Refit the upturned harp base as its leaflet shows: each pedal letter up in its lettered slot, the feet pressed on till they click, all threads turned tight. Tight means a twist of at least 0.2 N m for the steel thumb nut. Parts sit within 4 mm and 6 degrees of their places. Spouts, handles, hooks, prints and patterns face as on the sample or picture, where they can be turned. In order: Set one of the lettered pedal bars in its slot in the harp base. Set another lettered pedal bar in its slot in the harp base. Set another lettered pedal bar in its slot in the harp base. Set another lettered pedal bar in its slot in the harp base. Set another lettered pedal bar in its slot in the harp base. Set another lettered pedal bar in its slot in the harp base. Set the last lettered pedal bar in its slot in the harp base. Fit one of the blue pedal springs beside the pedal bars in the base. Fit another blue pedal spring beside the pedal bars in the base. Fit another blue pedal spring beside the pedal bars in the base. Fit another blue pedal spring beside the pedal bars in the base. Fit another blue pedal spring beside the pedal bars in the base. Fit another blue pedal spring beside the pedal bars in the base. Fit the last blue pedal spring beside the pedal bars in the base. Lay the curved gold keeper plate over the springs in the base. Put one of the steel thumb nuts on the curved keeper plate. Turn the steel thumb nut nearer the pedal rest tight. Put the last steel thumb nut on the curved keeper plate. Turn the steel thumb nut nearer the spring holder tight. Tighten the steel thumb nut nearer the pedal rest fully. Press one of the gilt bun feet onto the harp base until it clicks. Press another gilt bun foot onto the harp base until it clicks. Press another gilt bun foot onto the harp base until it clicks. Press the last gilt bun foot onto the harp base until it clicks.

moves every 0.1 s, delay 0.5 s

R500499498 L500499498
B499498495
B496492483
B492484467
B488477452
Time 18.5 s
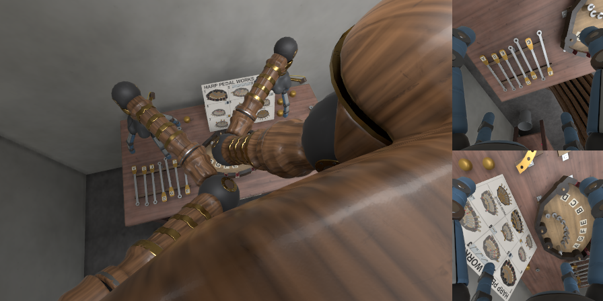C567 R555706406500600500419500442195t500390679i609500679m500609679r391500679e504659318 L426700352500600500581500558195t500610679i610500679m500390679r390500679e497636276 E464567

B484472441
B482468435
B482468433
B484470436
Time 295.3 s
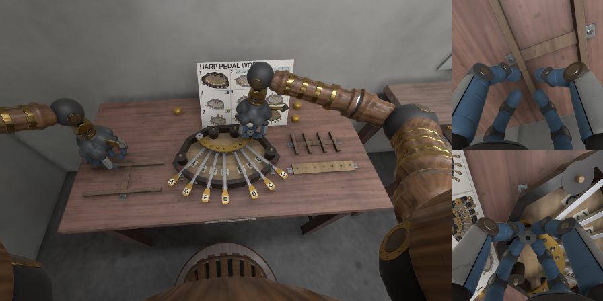C558 R527675383499600500422499438022t500480679i521500678m499521679r479500678e621606335 L387685355501600500548500412038t500529679i529500679m499471678r472500679e336560280 E496558

R501501499500553500500
R501501499500553500500
R501501499500552500500e484524491
R501501499500552499500
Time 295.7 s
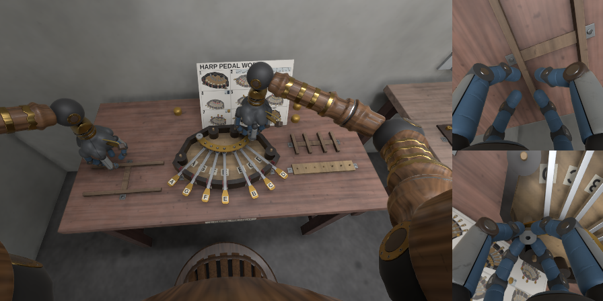C558 R528675383500600500400500508022t500480679i521500678m500521679r479500678e618616331 L387685355501600500548500412038t500529679i529500679m499471678r472500679e336561280 E496558

R501501500500553499500
R501501500500553500500e481523489
R501501499501552500500
R501501499501550500500e481519490
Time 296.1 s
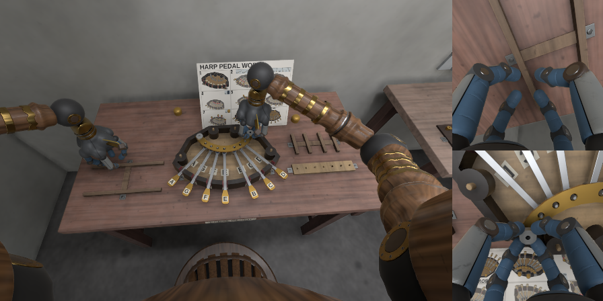C558 R528676383499600500435500576022t500480679i521500678m500521679r480500678e613627327 L387685355501600500548500412038t500529679i529500679m499471678r472500679e336561280 E496558

R501501499500548500500e487511495
R501501499500547500500e494504499
R501501500500548499500e498500501
R501501500500548499500e499499501
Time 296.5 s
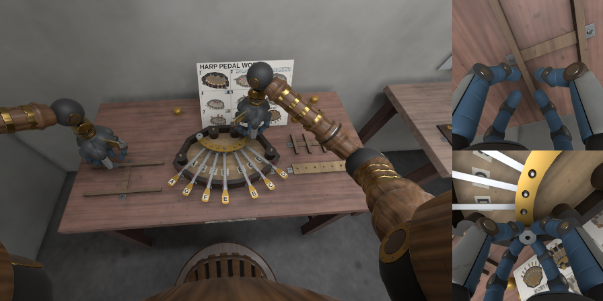C558 R528675383500600499509501600022t500479679i521499678m500521679r480500678e606637322 L387685355501600500548500412038t500529679i529500679m499471678r472500679e337561280 E496558

R501501499501546500500e499500501
R501501499501539500500e500500500
R501501500500529500500e500499501
R501501500500516500500
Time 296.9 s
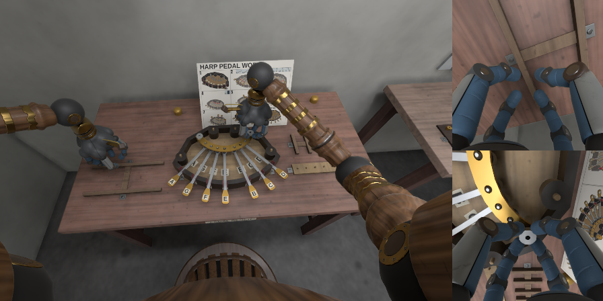C558 R528676383500600500573501568022t500479679i521499678m500521679r480500678e601643319 L387685355501600500548500412038t500529679i529500679m499471678r472500679e337561280 E496558

R501501500500506500500
hold
hold
R501499499
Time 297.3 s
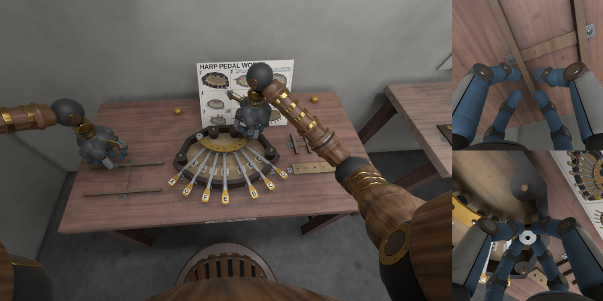C558 R528676383500600500600500509022t500479679i521499678m499521679r479500678e600643319 L387685355501600500548500412038t500529679i529500679m499471678r472500679e337561281 E496558

hold
hold
hold
hold
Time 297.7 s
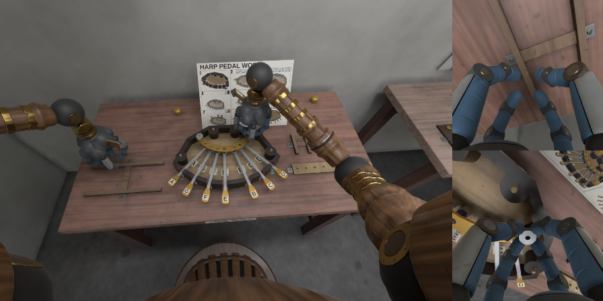C558 R528676384500600500600500494022t500480679i521500678m499521679r479500678e600643319 L387685355501600500548500412038t500529679i529500679m499471678r472500679e337561281 E496558

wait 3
Rt500507496i491500495m500490495r508500496
Rt500502499i497500499m500497499r502500499
Rt500499500i501500500m500501500r499500500
Rt500499500i501500500m500501500r499500500
Rt500498500i502500500m500502500r498500500
Rt500498500i502500500m500502500r498500500
Rt500496500i504500500m500503500r497500500
Ri502500500
hold
Rr499500500
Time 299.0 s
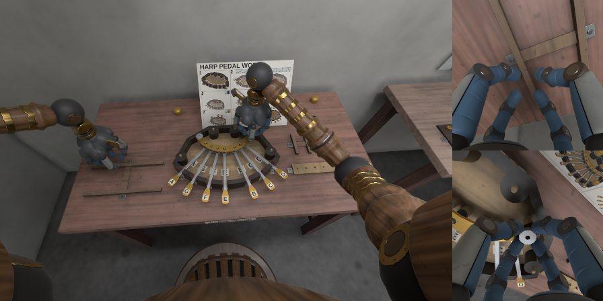C558 R528676383500600500600500494026t500477679i523500678m499523679r477500679e600643319 L387685355501600500548500412038t500529679i529500679m499471678r472500679e336561280 E496558

R501499499500498500500i501500501
R501500499500488500500m501501500e514485509
R501501500501478501500e528469517
R503501500500470501500e528466518
R503500499500465500500
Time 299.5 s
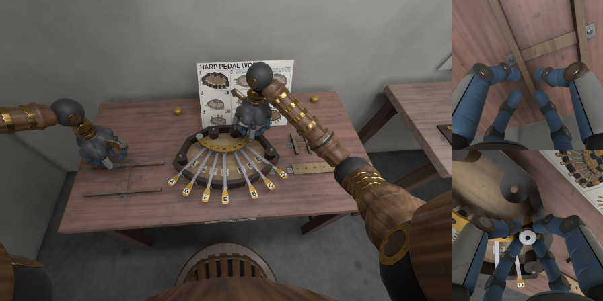C558 R528676383500600500600500494032t500474679i526500678m499526679r475500679e600643318 L387685355501600500548500412038t500529679i529500679m499471678r472500679e336561280 E496558

R501499498500462500500e512479511
R500499499499456501500
R501499500499451501500e512476512
R501499499500450501500
